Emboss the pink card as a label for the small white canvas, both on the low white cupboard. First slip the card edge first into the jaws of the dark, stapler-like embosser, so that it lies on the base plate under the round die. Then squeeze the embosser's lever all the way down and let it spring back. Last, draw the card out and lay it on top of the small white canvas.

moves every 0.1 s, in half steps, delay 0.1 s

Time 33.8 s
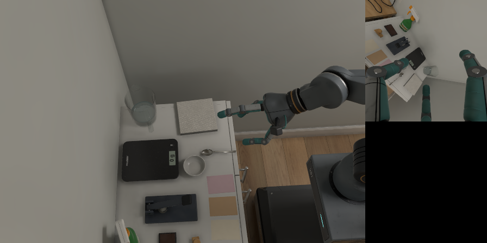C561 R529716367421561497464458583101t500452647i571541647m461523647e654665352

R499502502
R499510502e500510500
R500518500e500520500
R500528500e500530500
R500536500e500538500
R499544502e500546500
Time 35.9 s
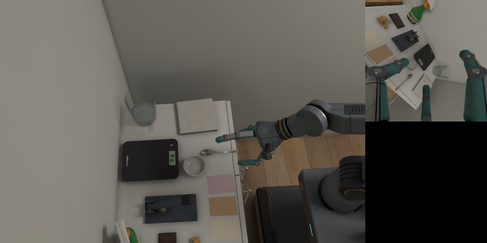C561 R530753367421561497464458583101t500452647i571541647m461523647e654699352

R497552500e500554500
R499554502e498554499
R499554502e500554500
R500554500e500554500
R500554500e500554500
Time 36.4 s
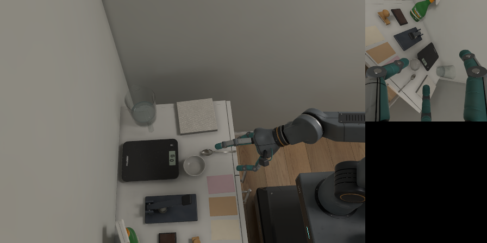C561 R529764367421561497464458583101t500452647i571541647m461523647e654710352

R500552500e500554500
R499552502e500554500
R499554502e500554500
R499554502e500554500
R499552502e500554500
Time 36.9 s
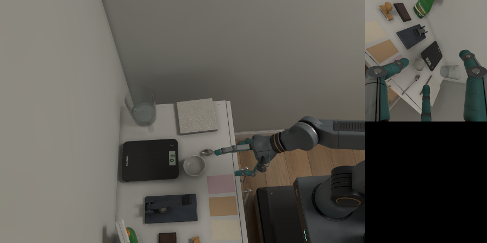C561 R529775367421561497464458583101t500452647i571541647m461523647e654721352

R500552500e500554500
R500550500e500554500
R500552500e500554500
R499552502e500554500
R499556502e498554499
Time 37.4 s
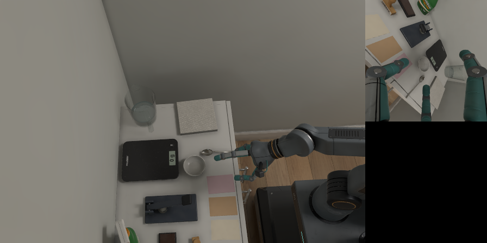C561 R530786367421561497464458583101t500452647i571541647m461523647e654732352

R499554502e500554500
R500554500e500554500
R500552500e500554500
R500552500e500554500
R499554502e500554500
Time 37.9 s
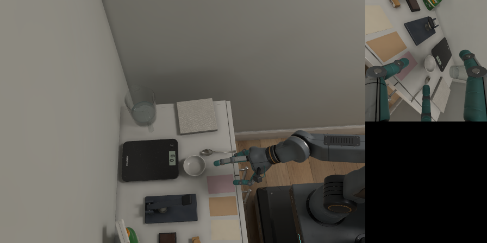C561 R530797367421561497464458583101t500452647i571541647m461523647e654743352

R499554502e500554500
R499552502e500554500
R500544500e500554500
R500536500e503552500
R500528500e501540498
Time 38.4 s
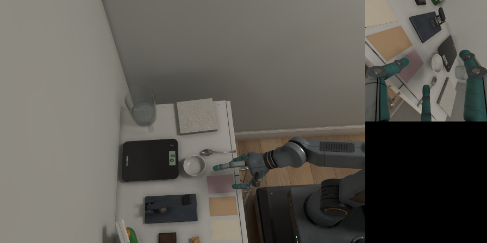C561 R529807367421561497464458583101t500452647i571541647m461523647e654754352

R500520500e500526500
hold
hold
hold
hold
R497508500
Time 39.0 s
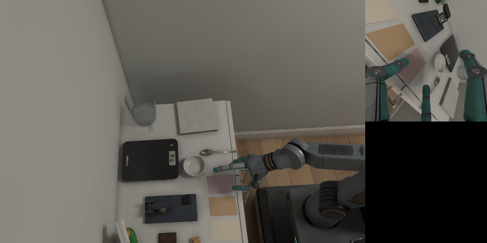C561 R530810367421561497464458583101t500452647i571541647m461523647e655759352

R497520500
R495538496498498499500
R495554496
R494558498
R496556499
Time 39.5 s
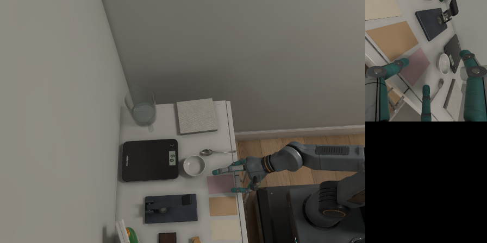C561 R529817366421562496463458583101t500452647i571541647m461523647e653759352

R498542499
R500530500
R500518500
R499514502t500499500
Rt500497500
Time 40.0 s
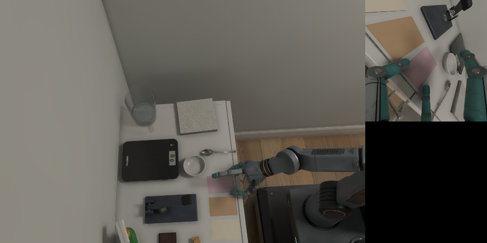C561 R529823366421561495463459584099t500454646i571541647m461523647e650758353

Rt500496499
Rt500494500
Rt500493500
Rt500492501m500499499
R499508502t500491502
Rt500490503
R499508502t500491503
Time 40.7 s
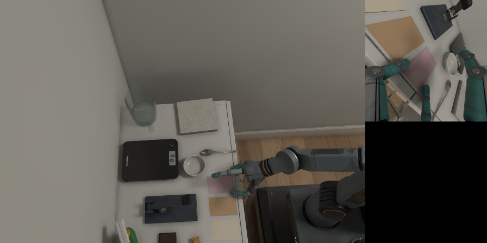C561 R529823366421561495464460584099t500454645i571541647m461522646e650758353

Rt500490503
Rt500490502
Rt500489500
Rt500489499
Rt500490498
R497508500t500490498
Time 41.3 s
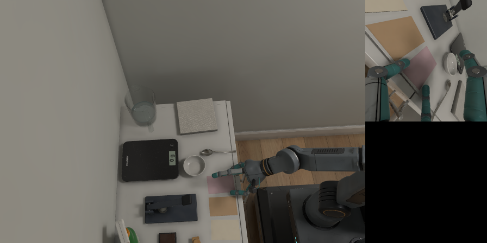C561 R529822366421561495463460584099t500453647i571541647m461522646e650758353

Rt500491498
hold
Rt500492501
R502504501t500494503
Rt500496504
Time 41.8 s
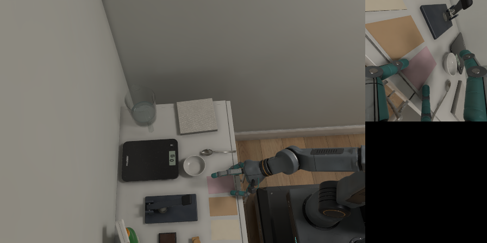C561 R528823366421561496464459584100t500452644i571541647m461522646e650758353

hold
hold
Rt500511501
hold
hold
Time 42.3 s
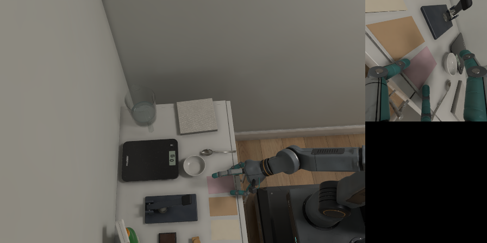C561 R529823366421562495463459584097t500457647i571541647m461522646e650758353

Rt500505500
Rt500504500m501499501
hold
Rm502497502
Rm502495501
Rm502493501
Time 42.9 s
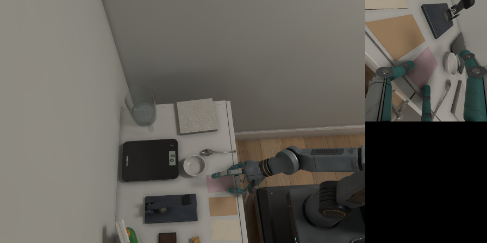C561 R529823366421562496463458583093t500464648i571541647m461524647e650758353

Rm502492499
Rm500491498
R498502499m498491498
Rm497491498
hold
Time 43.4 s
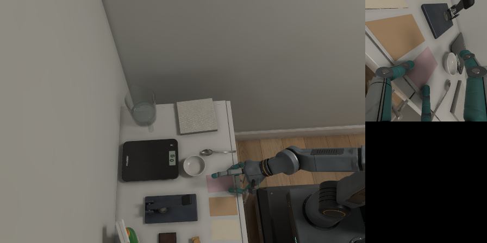C561 R529823366421562496463458583093t500464648i571541647m460523647e650758353

R498498499
R500490500
R500472500
R500452500m504501501
R499442502m511505501
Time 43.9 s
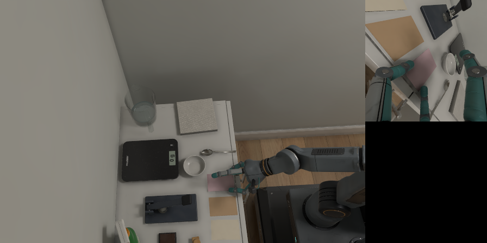C561 R529821366421562496463458583095t500463648i571541647m455519646e651758353

R499448502m513503501
R499462502m513502499
R500478500m509497499
R500488500m499498499
Rm492498500
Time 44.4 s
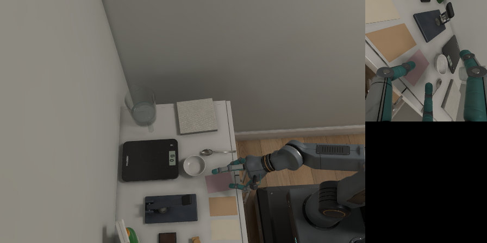C561 R529812366421562496463458583086t500466648i571541647m471524646e653759352

Rm491499500
hold
Rm497500500
hold
Rt500490499
Rt500489499
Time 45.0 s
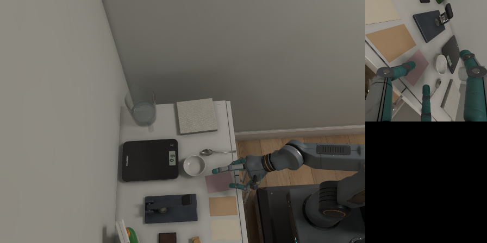C561 R529812366421562496463458583090t500466648i571541647m462522646e653759352

Rt500489499
Rt500492499
Rt500495500
hold
hold
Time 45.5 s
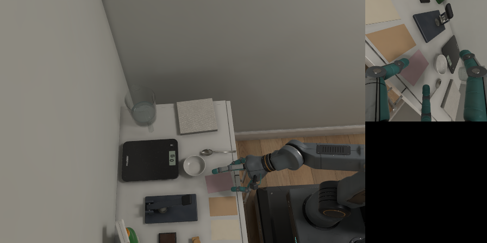C561 R529812366421562496463458583101t500451647i571541647m462522646e653759352

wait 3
R498506503500498500500
R496516505500496500500
R494532511498492499500
R492544514497488500500
R492548514497488500500
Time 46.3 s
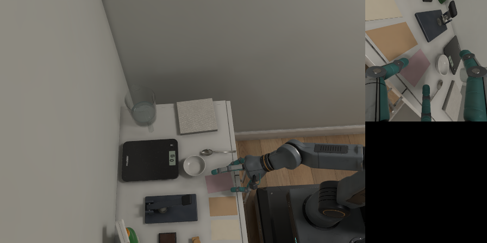C561 R528815367422562494460459582101t500451647i571541647m462522646e652758352

R494544511
R497534507
R499524504
R499514502
Rt500501500
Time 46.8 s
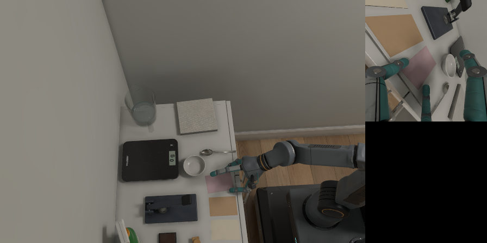C561 R527822368422561489457460581100t500452647i571541647m462522646e647758352

Rt500501499
R499508502t500501499
hold
hold
Rt500510501
hold
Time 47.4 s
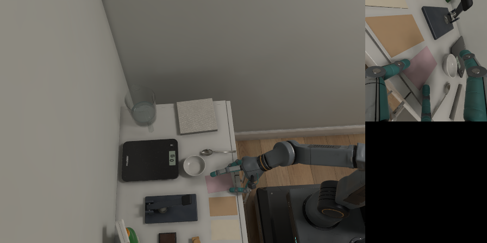C561 R527823368422562489457461581098t500455645i571541647m462522646e646758352

Rm499500500
Rt500505500m497500501
Rt500506500m496498501
Rt500507500m495496501
Rt500507500m494494501
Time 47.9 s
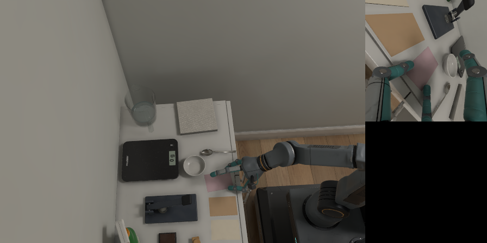C561 R527823368422562489457459581093t500463647i571541647m462525647e646758352

Rm494493500
Rt500506499m495492500
Rm497491499
Rm498491499
Rm499490498
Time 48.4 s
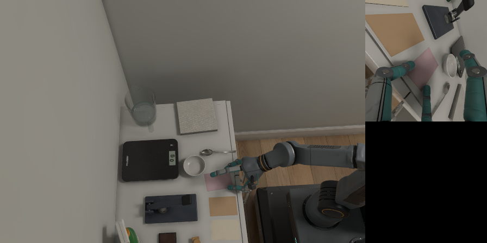C561 R527823368422561490457459580093t500465648i571541647m461525647e646758352

hold
Rm500489498
R500496500m502488499
R500488500m503488500
R500472500m503488500
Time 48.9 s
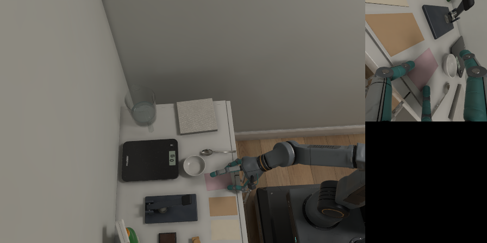C561 R527823368422562490457459580093t500465648i571541647m459524646e646758352

R500452500m504489500
R499442502
R499448502
R499462502
R500478500
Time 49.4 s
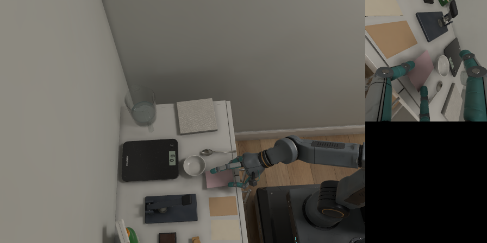C561 R527814368422562489457459581095t500465648i571541647m455520647e649758352

R500490500
hold
hold
hold
R491498493
R482498481502500501500
